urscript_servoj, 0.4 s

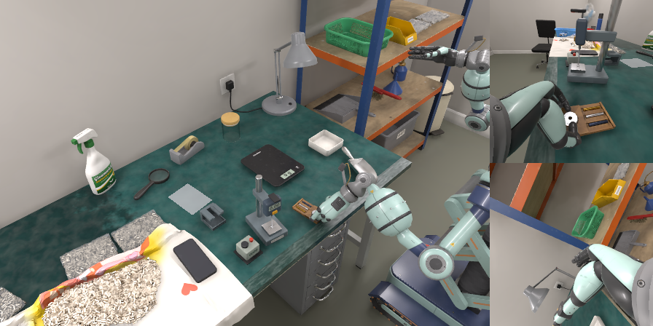R joints 48 14 -18 134 16 -90 125, 554 -91 376, 61 79 4, 77 -58 -26, 96, tips 15 -12 123, 21 106 124, 4 106 125, -13 107 122. L joints 0 44 11 115 6 -95 110, 479 554 10, 55 4 -83, 15 -99 6, 14, tips 17 -26 107, 17 -65 108, 6 -45 63, -10 -42 56. Torso joints 259. Camera -94 1339 1072, 58 -48 -65, -66 -75 -4
servoj([0.8309, 0.2455, -0.3097, 2.3444, 0.2784, -1.5659, 2.1758]) # right
rq_move(0) # right
set_thumb([0.015, -0.012, 0.123]) # right
set_index([0.021, 0.106, 0.124]) # right
set_middle([0.004, 0.106, 0.125]) # right
set_ring([-0.013, 0.107, 0.122]) # right
servoj([0.0054, 0.7711, 0.1969, 2.0090, 0.1082, -1.6607, 1.9225]) # left
rq_move(218) # left
set_thumb([0.017, -0.026, 0.107]) # left
set_index([0.017, -0.065, 0.108]) # left
set_middle([0.006, -0.045, 0.063]) # left
set_ring([-0.010, -0.042, 0.056]) # left
set_torso([0.259])

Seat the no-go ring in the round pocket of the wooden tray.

rq_move(216) # left
set_thumb([0.017, -0.025, 0.107]) # left
set_index([0.017, -0.066, 0.109]) # left
